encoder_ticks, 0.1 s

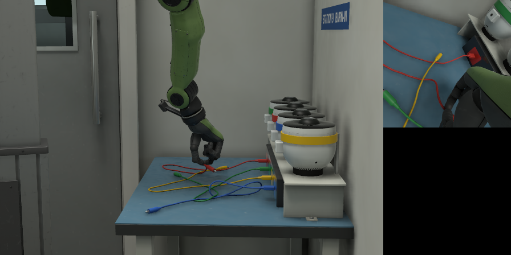R joints -60 55 87 -31 111, 59 -549 41, -14 11 -98, 41 -90 -16, 0, tips 18 38 106, 19 51 108, 7 45 63, -11 43 56. Torso joints 888. Base. Camera -1499 -106 406, 96 -25 -16, -25 -97 -1
1362,2669,3039,1697,3310,0,18,38,106,19,51,108,7,45,63,-11,43,56,888,0,0,2048

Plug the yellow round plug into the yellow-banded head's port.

1348,2689,3009,1816,3192,0,18,43,104,20,45,104,7,45,63,-11,43,56,888,0,0,2048
